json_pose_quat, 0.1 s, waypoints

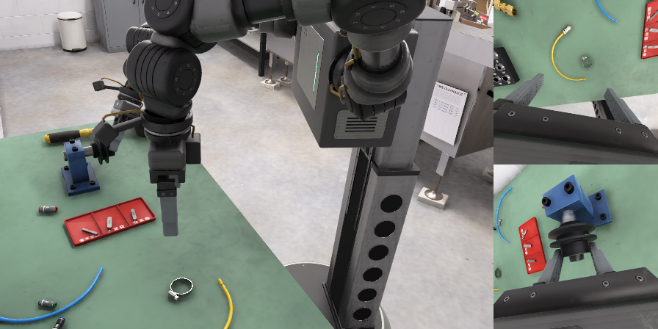R 633 -3 84, 38 46 -80, 35 -87 -34, 48. L 449 476 247, 0 0 -100, 0 -100 0, 110. Camera 407 1024 653, -11 -84 -52, -99 10 4
{"right": {"position": [0.633, -0.003, 0.084], "rotation": [0.213, -0.940, -0.132, -0.232], "gripper": 0.048}, "left": {"position": [0.449, 0.476, 0.247], "rotation": [0.000, 1.000, 0.000, 0.000], "gripper": 0.110}}

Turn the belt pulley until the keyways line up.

{"right": {"position": [0.634, -0.005, 0.084], "rotation": [0.357, -0.910, -0.083, -0.193], "gripper": 0.038}, "left": {"position": [0.449, 0.476, 0.248], "rotation": [0.000, 1.000, 0.000, 0.001]}}
